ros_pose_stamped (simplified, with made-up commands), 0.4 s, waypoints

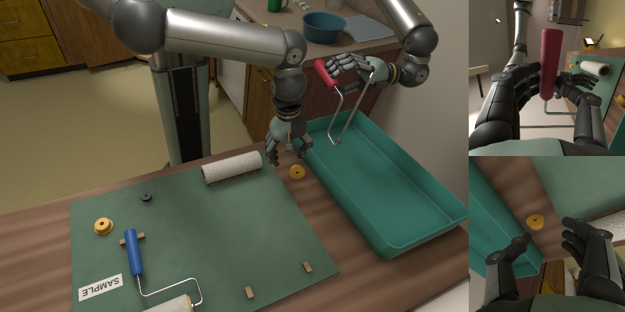R 520 155 99, 6 15 -99, -39 -91 -16, 50, tips 0 -35 145, 23 33 147, 0 33 147, -23 33 147. L 446 293 277, -24 -97 1, 0 0 -100, 21, tips 0 22 144, 23 -17 146, 0 -17 146, -23 -17 146. Base. Camera 954 -201 677, -62 27 -74, 37 93 3
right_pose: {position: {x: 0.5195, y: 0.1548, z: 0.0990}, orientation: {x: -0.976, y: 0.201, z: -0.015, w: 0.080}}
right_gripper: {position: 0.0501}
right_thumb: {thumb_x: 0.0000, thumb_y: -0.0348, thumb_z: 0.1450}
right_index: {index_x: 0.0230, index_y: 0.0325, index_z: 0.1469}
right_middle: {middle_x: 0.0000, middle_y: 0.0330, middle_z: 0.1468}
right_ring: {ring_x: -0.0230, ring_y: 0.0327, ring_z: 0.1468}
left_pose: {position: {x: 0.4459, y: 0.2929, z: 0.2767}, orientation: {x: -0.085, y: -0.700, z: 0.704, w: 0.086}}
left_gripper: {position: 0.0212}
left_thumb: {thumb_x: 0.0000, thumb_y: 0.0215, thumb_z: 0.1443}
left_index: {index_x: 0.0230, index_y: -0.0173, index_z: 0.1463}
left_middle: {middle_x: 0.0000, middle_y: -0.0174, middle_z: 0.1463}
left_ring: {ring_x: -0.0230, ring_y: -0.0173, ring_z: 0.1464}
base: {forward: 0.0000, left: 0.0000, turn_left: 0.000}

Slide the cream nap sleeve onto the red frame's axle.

right_pose: {position: {x: 0.5199, y: 0.1554, z: 0.0989}, orientation: {x: -0.976, y: 0.201, z: -0.016, w: 0.080}}
right_gripper: {position: 0.0502}
right_thumb: {thumb_x: 0.0000, thumb_y: -0.0351, thumb_z: 0.1452}
right_index: {index_x: 0.0230, index_y: 0.0329, index_z: 0.1470}
right_middle: {middle_x: 0.0000, middle_y: 0.0333, middle_z: 0.1469}
right_ring: {ring_x: -0.0230, ring_y: 0.0326, ring_z: 0.1469}
left_pose: {position: {x: 0.4465, y: 0.2952, z: 0.2756}, orientation: {x: -0.086, y: -0.699, z: 0.705, w: 0.086}}
left_gripper: {position: 0.0068}
left_thumb: {thumb_x: 0.0000, thumb_y: -0.0105, thumb_z: 0.1280}
left_index: {index_x: 0.0230, index_y: 0.0001, index_z: 0.1397}
left_middle: {middle_x: 0.0000, middle_y: 0.0001, middle_z: 0.1397}
left_ring: {ring_x: -0.0230, ring_y: 0.0001, ring_z: 0.1398}
base: {forward: 0.0053, left: 0.0246, turn_left: 0.000}
